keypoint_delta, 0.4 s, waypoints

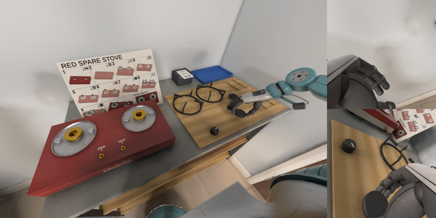R 383 399 364, 0 100 0, -93 0 37, 47, tips 15 16 124, 24 78 125, 7 78 125. L -651 269 122, 0 100 0, 65 0 -76, 22, tips 15 -28 124, 23 -65 125, 7 -65 125. Base. Head -23 46. Camera 1276, 0 72 70, 100 0 0

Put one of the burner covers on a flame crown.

R360467471486499505514499494t501514498i499493499m500492498 L500500500503500496497500503t500500500i500500500m500500500 B500500500 E501500
